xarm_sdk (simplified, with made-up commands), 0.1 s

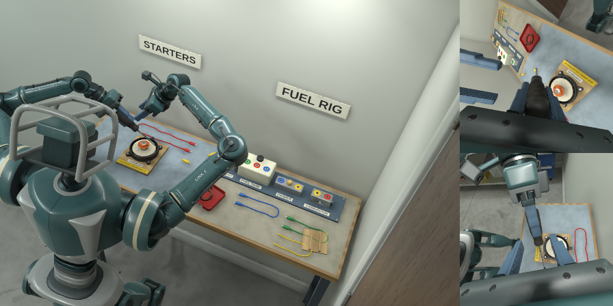R 443 7 288, -10 64 -76, 98 18 2, 49. L 434 58 233, 12 -69 -71, -15 69 -70, 29. Base. Camera -611 -584 1387, 66 16 -73, 32 -94 9
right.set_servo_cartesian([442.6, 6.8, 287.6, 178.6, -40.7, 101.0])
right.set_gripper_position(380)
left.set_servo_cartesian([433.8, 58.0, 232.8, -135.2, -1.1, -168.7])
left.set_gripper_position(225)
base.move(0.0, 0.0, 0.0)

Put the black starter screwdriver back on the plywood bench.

right.set_servo_cartesian([437.1, 22.4, 278.5, 178.7, -41.0, 100.9])
left.set_servo_cartesian([432.0, 58.2, 231.6, -134.9, -0.1, -170.1])
left.set_gripper_position(3)
base.move(0.1, 0.2, 0.0)
